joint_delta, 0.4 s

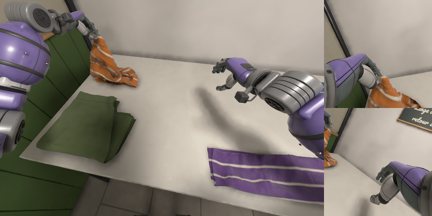R joints 47 59 -23 130 24 -53 50, 539 -207 980, 49 18 -86, 86 9 51, 50, tips 15 15 124, 21 79 125, 4 79 125, -13 80 122. L joints 83 36 -22 76 47 -56 19, 732 280 1047, 42 -30 -86, -91 -10 -41, 0, tips 16 -45 121, 21 -57 124, 4 -56 123, -12 -55 121. Torso joints 406. Base. Head 0 52. Camera 170 0 1279, 62 0 -79, 0 -100 0

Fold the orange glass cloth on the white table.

R421456557515400518584501t500500500i500501500m500500500r500500500 L540487501522510469505500t501494498i500506498m500500500r500500500 B500500500 E500501
